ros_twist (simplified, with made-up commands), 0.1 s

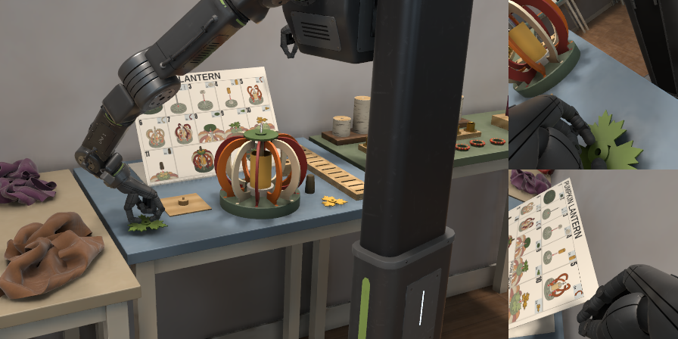R 574 -327 1112, 0 0 -100, 82 58 0, 0, tips 13 37 104, 20 44 105, 5 42 106, -8 35 51, -18 34 46. L 401 289 814, -17 5 -98, 29 96 0, 8, tips 15 -24 90, 15 -53 91, 5 -37 57, -8 -34 51, -17 -33 47. Base. Camera -823 1020 1472, 71 -61 -35, -65 -76 1

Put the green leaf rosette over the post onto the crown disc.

right_twist: {linear: {x: 0.001, y: 0.003, z: 0.001}, angular: {x: 0.00, y: 0.00, z: 0.00}}
right_gripper: {position: 0.000}
right_thumb: {thumb_x: 0.000, thumb_y: 0.000, thumb_z: 0.000}
right_index: {index_x: 0.000, index_y: 0.000, index_z: 0.000}
right_middle: {middle_x: 0.000, middle_y: 0.000, middle_z: 0.000}
right_ring: {ring_x: 0.000, ring_y: 0.000, ring_z: 0.000}
right_little: {little_x: 0.000, little_y: 0.000, little_z: 0.000}
left_twist: {linear: {x: -0.001, y: -0.003, z: 0.035}, angular: {x: 0.00, y: 0.00, z: 0.00}}
left_gripper: {position: 0.005}
left_thumb: {thumb_x: 0.000, thumb_y: 0.000, thumb_z: 0.000}
left_index: {index_x: 0.000, index_y: 0.000, index_z: 0.000}
left_middle: {middle_x: 0.000, middle_y: 0.000, middle_z: 0.000}
left_ring: {ring_x: 0.001, ring_y: -0.009, ring_z: -0.004}
left_little: {little_x: -0.004, little_y: -0.010, little_z: -0.006}
cmd_vel: {linear: {x: 0.000, y: 0.000}, angular: {z: 0.00}}
